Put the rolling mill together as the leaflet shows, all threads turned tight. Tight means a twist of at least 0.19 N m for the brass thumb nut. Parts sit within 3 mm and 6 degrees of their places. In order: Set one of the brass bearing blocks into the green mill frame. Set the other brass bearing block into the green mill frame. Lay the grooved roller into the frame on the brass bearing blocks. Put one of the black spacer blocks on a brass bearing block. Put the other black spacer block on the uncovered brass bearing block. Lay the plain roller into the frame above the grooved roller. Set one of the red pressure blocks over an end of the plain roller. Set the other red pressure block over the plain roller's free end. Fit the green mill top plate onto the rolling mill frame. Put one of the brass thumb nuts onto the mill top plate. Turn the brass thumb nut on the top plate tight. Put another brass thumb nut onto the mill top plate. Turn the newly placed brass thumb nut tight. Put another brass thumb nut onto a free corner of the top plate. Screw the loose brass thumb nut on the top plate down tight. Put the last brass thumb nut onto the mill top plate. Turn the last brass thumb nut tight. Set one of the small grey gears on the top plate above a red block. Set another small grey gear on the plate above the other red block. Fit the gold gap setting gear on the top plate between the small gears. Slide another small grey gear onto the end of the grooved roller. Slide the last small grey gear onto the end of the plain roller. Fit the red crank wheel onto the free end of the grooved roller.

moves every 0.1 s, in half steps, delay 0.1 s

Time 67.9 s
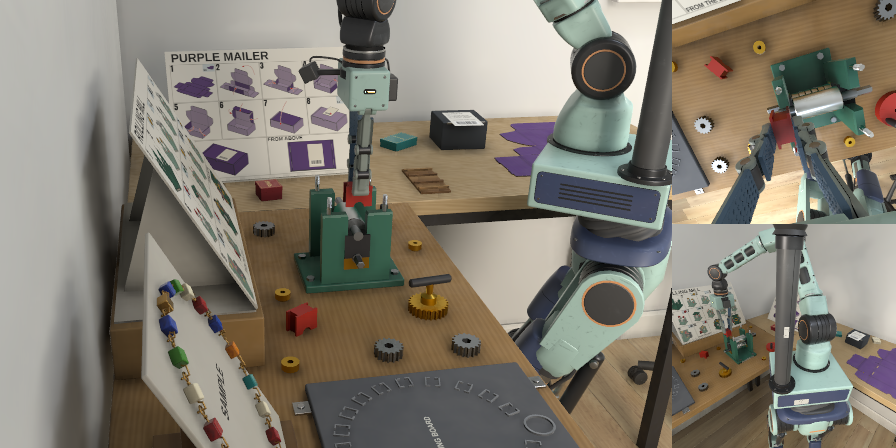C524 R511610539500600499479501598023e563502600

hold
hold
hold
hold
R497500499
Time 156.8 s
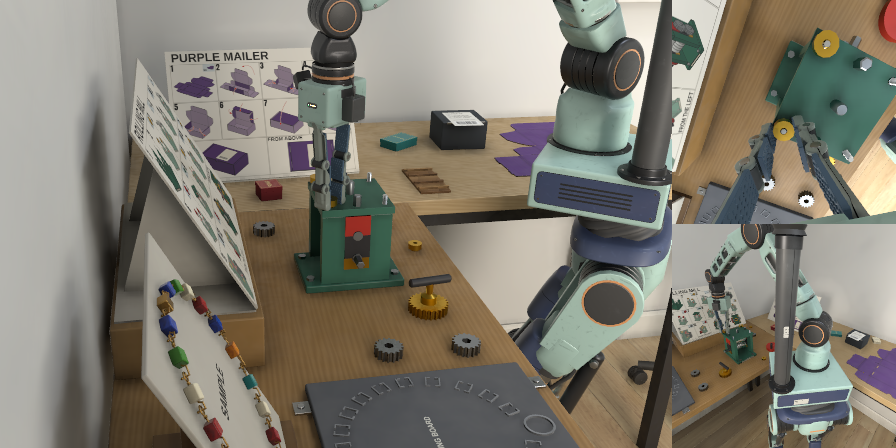C524 R500616537500600500570500572024e571502563

R498502501501608502500
R498502501500610500500
R499502503500606500500
R499502503500596500500
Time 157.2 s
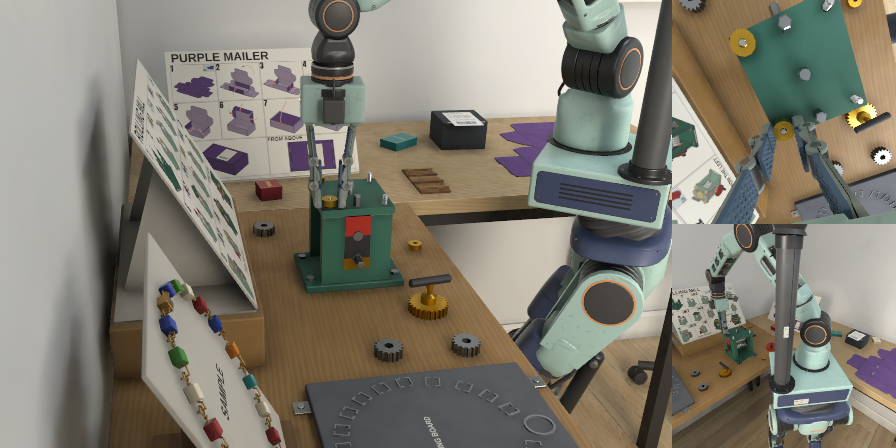C524 R499616537500600500600500498024e574503556

R499502503502572499500
R501502502502536499500
hold
hold
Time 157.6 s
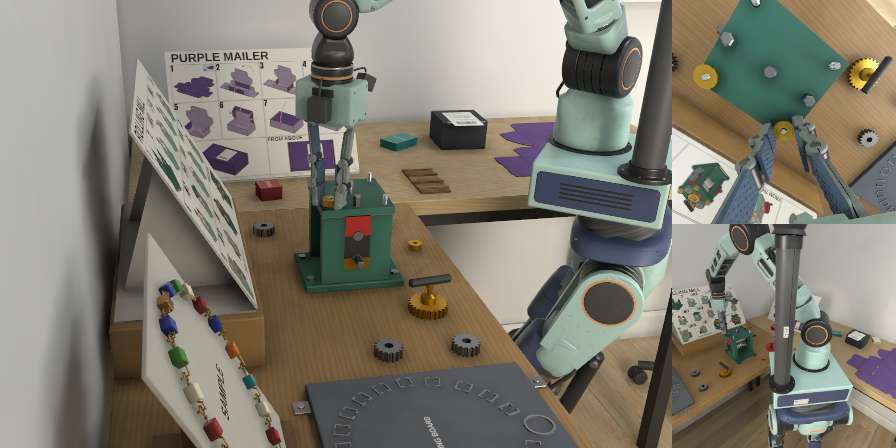C524 R499616537500600500590500457024e575504553

R501500502500500500510
hold
hold
hold
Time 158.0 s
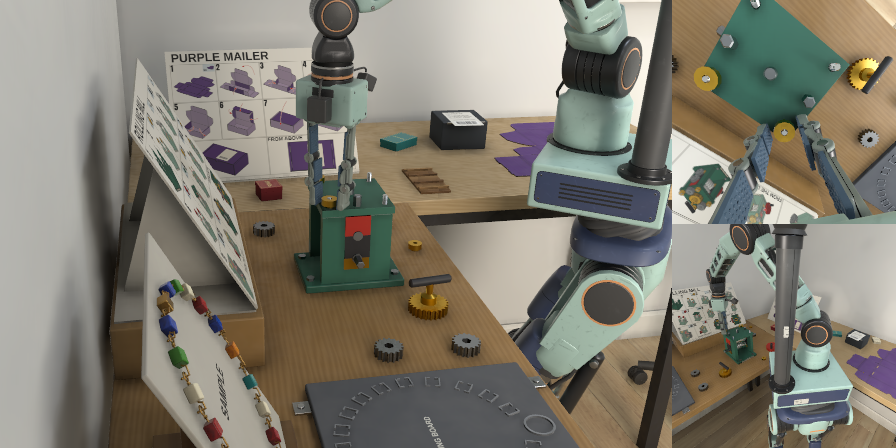C524 R499616538500600500590500456034e575504553

R499500498500492500500
R500500500500460500500
R500500500500424500500
R500500500501402502500
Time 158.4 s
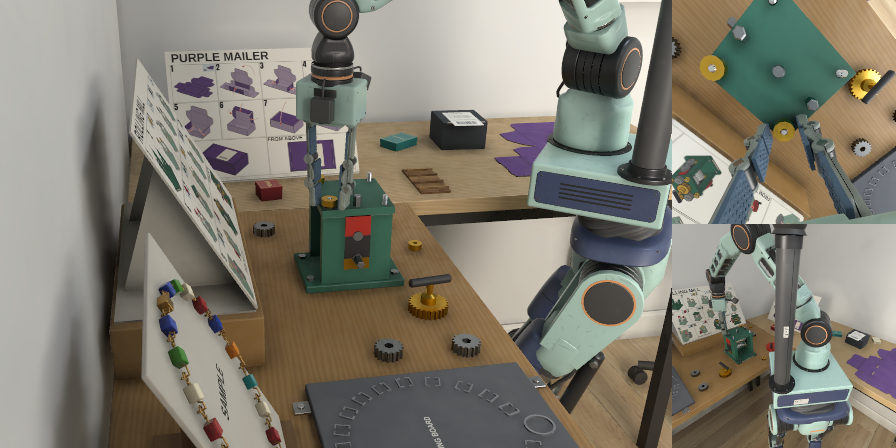C524 R499617538500600500597500476034e575504554

R500500500501394502500
R500500500500394500500
R498500501500394500500
R500500500500392500500e493496520
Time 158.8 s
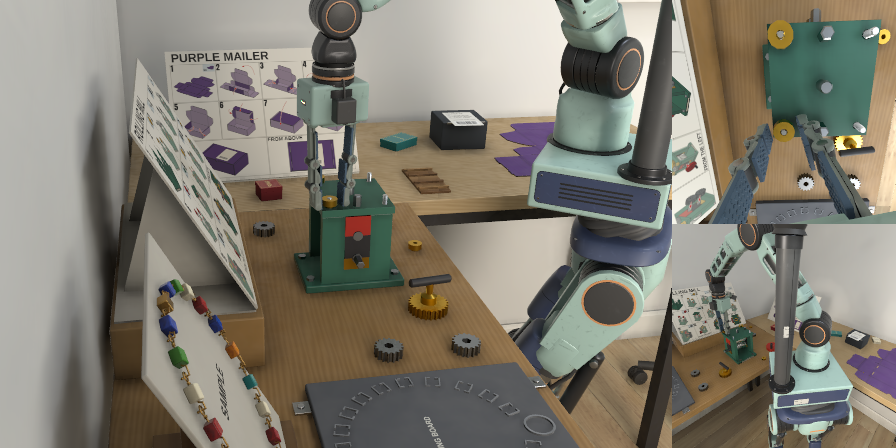C524 R499617538500600500585500553034e573502560

R502500499500392500500
R500500500501392502500
R498498501501392502500
R500498500502392499500
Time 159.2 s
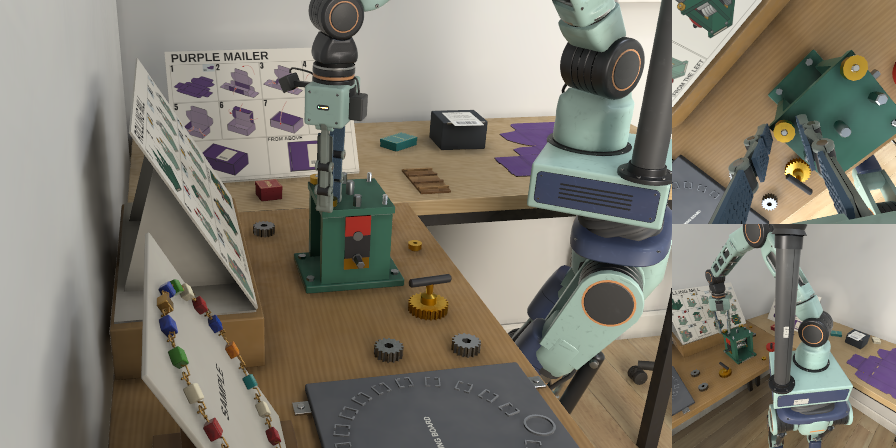C524 R499617538499600500508500600034e570501566

R500500500502392499500
R500502500500392500500
R500500500500392500500
R500500500500392500500
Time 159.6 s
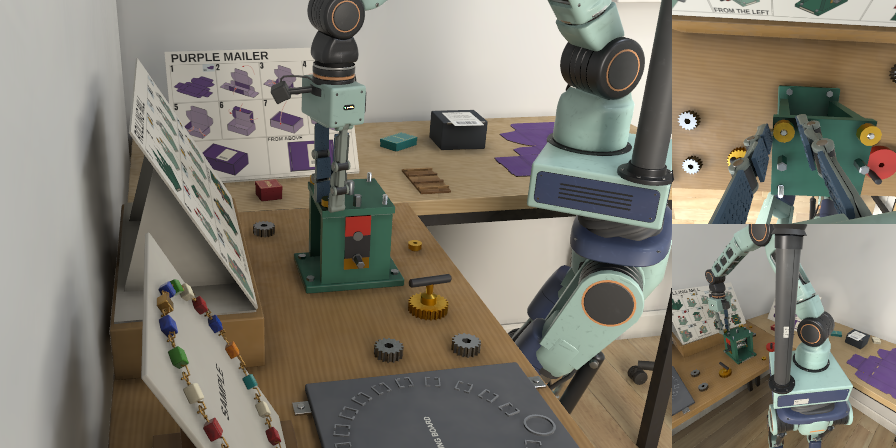C524 R499617537499600500441500581034e568501570

R500500500502392499500
R500500500502392499500
R500500500500392500500
R500502500500392500500
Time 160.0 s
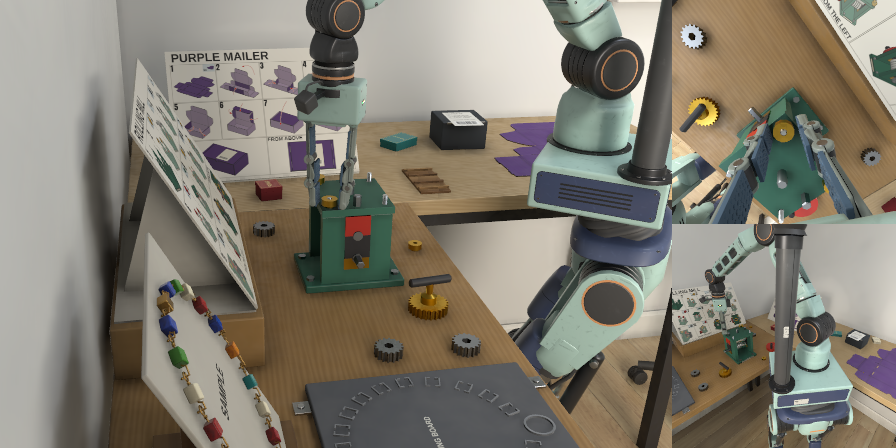C524 R499616537500600500401500511034e566501576

R500500500500392500500
R500500500500392500500e490504519
R500500500500392500500
R502500499502392499500
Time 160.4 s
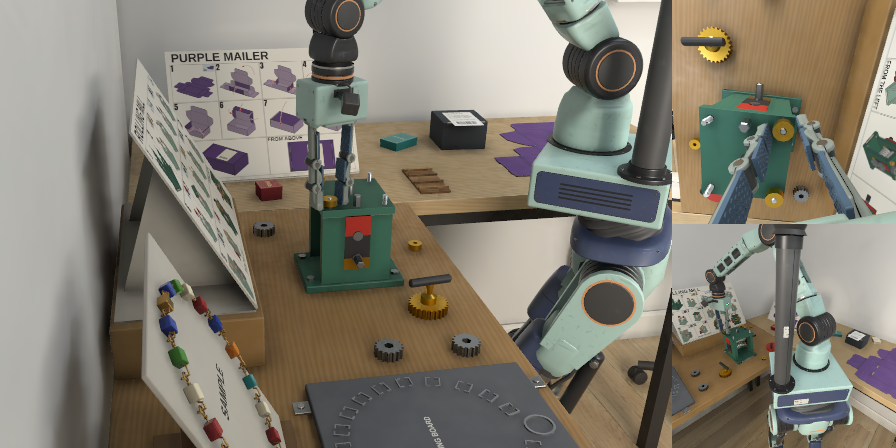C524 R499617538500600500424500435034e563502581

R498500501502392499500
R498500501500398500500
R500500500500410500500
R502502499500446500500
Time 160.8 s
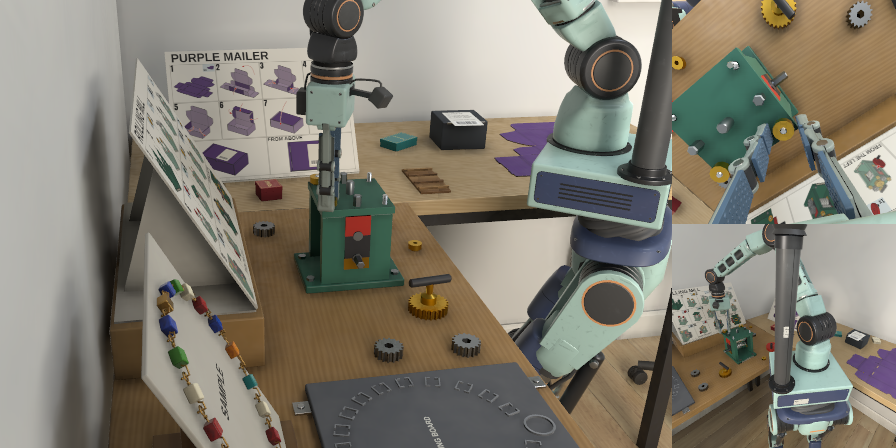C524 R499616537500600500492500400034e560504586

hold
hold
R500500500500500500485
hold
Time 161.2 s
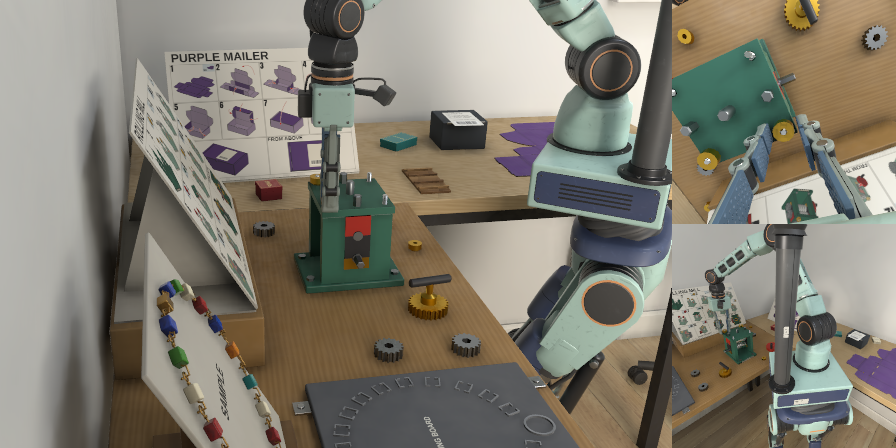C524 R499617537500600500508500400034e559505588

hold
hold
hold
hold
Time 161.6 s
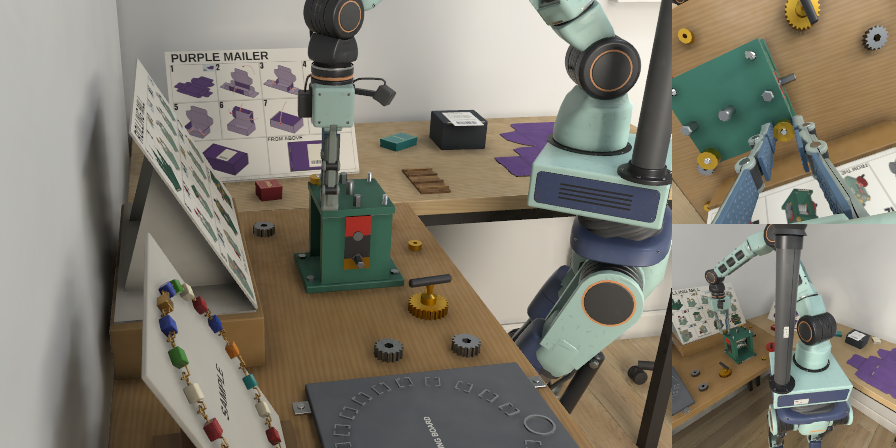C524 R499617537500600500508500400024e559505588

R500498500500508500500
R500498500500540500500
R500500500500576500500
R500500500498598501500
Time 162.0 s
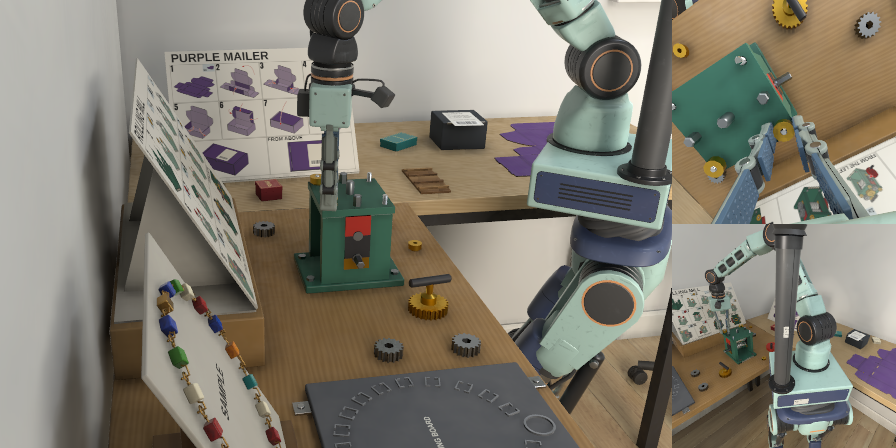C524 R499617537500600500487500401024e559505587

R500500500498606501500
R500498500500608500500
R499498498500610500500
R499498498500610500500
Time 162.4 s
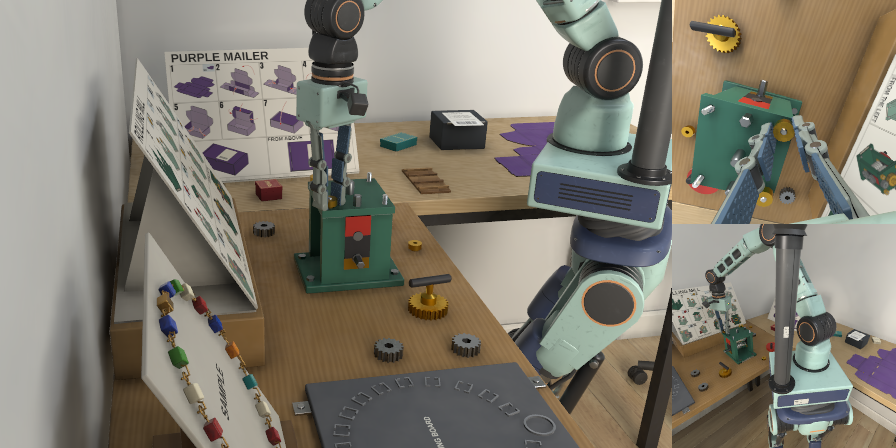C524 R499617538500600500420500440024e562503582

R499498498500606500500
R499498498498608501500
R499498498498610501500
R499498498500608500500e517496467
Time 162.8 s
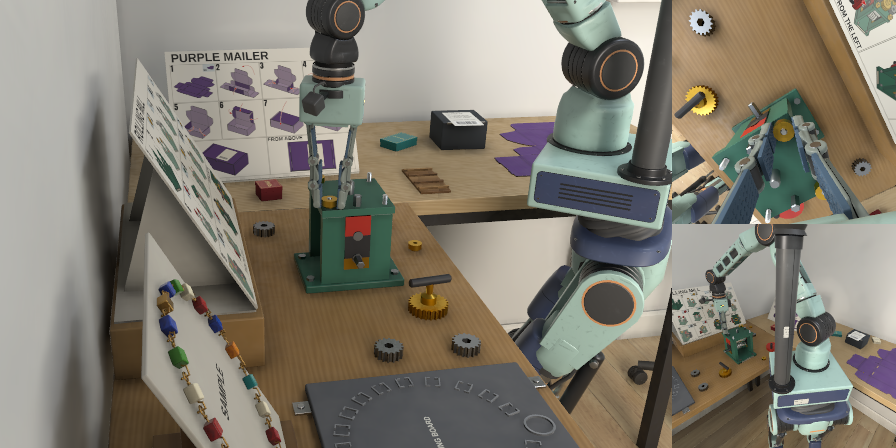C524 R500617538500600500402500518024e565501577

R499498498500608500500
R499498498500608500500
R497498499500610500500
R497498499498610501500
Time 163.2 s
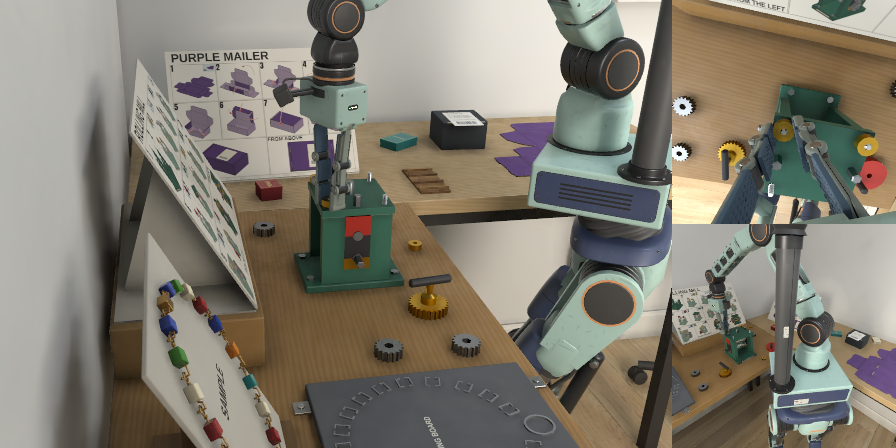C524 R500617538500600500446500584024e568501571

R497498499498610501500
R497498499498610501500
R497498499500608500500
R497498499500606500500
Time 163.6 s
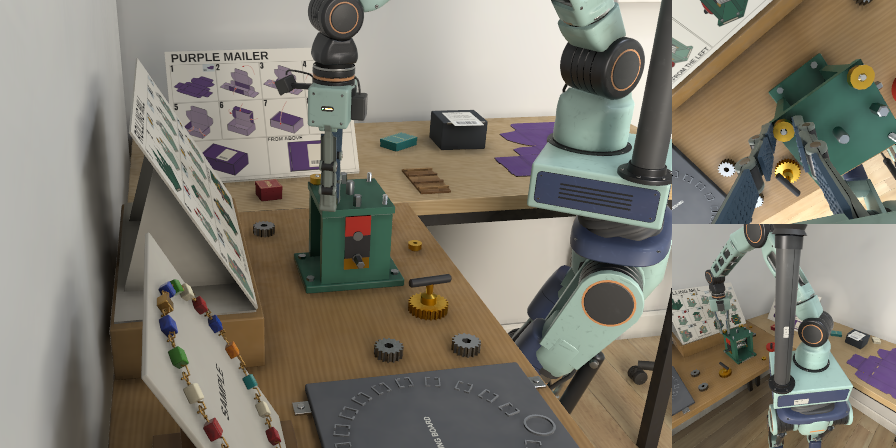C524 R500617537500600501525499597024e570501566

R498498501498610501500
R498498501498610501500
R498498501500608500500e513506469
R498498501500610500500
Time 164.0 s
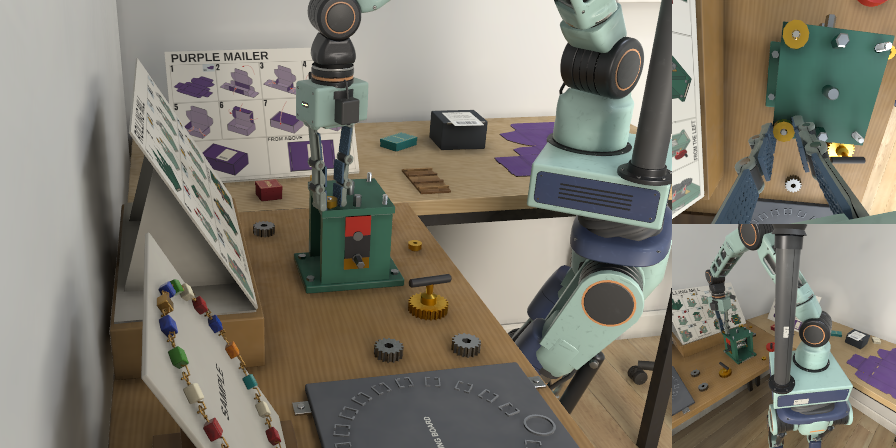C524 R500617537500600500588500547024e572502560

R498498501501608502500
R498498501501604502500
R499498498500592500500
R500498500500558500500
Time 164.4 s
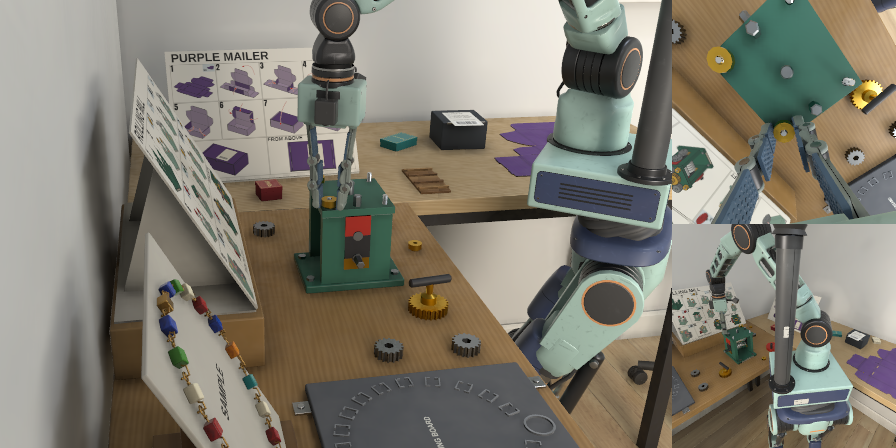C524 R499617537500600500596500472025e575504554

hold
R501498502500504500500
hold
R501498502500500500510
R501498502500500500509
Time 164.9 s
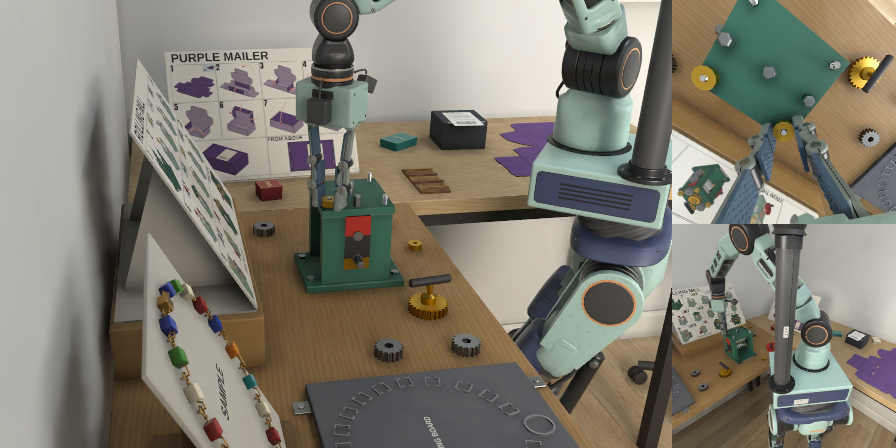C524 R499617537500600500590500456024e575504552

hold
hold
hold
hold
R500476500
